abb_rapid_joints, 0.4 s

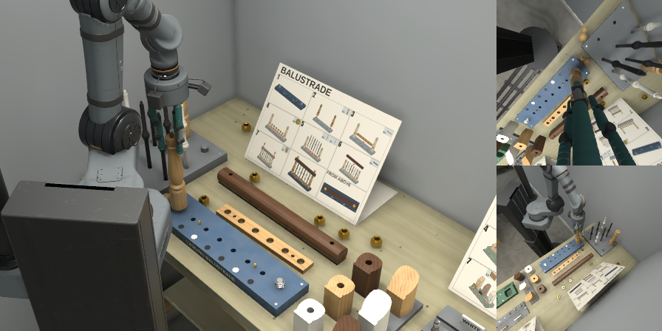R joints -13 37 -1 143 -12 45 -172, 397 -46 1106, 0 0 -100, 68 73 -1, 39. Torso joints 898. Base. Camera -885 -385 2083, 78 9 -63, 11 -99 -1
MoveAbsJ [-13.3,36.8,-0.9,142.7,-12.1,44.6,-171.8], vmax, fine, tool0;
g_MoveTo 38.8;
Set_torso [897.9];
Set_base [0.0,0.0,0.0];

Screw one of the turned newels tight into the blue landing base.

MoveAbsJ [-12.0,34.8,-1.1,143.2,-12.0,44.3,-172.6], vmax, fine, tool0;
g_MoveTo 28.2;
Set_base [0.1,0.1,0.0];
